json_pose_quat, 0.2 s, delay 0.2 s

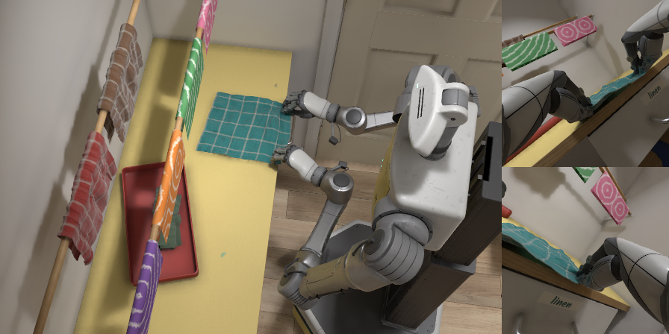R 442 -345 778, 72 -12 -68, 67 -12 73, 0, tips 17 44 134, 27 54 136, 7 55 136, -11 53 131. L 422 -165 779, 70 -24 -68, -64 22 -73, 0, tips 18 -46 135, 25 -56 136, 8 -55 137, -11 -53 131. Base. Camera 263 755 2441, 13 -46 -88, -96 -27 0
{"right": {"position": [0.442, -0.345, 0.778], "rotation": [0.302, 0.702, 0.591, 0.259], "gripper": 0.000, "thumb": [0.017, 0.044, 0.134], "index": [0.027, 0.054, 0.136], "middle": [0.007, 0.055, 0.136], "ring": [-0.011, 0.053, 0.131]}, "left": {"position": [0.422, -0.165, 0.779], "rotation": [0.234, -0.532, 0.746, -0.326], "gripper": 0.000, "thumb": [0.018, -0.046, 0.135], "index": [0.025, -0.056, 0.136], "middle": [0.008, -0.055, 0.137], "ring": [-0.011, -0.053, 0.131]}, "base": [0.000, 0.000, 0.000]}

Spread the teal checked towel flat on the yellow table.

{"right": {"position": [0.438, -0.345, 0.776], "gripper": 0.028, "thumb": [0.015, 0.029, 0.134], "index": [0.025, 0.073, 0.135], "middle": [0.007, 0.071, 0.136], "ring": [-0.011, 0.071, 0.132]}, "left": {"position": [0.419, -0.165, 0.777], "gripper": 0.028, "thumb": [0.015, -0.028, 0.134], "index": [0.025, -0.072, 0.135], "middle": [0.006, -0.071, 0.135], "ring": [-0.011, -0.070, 0.132]}}
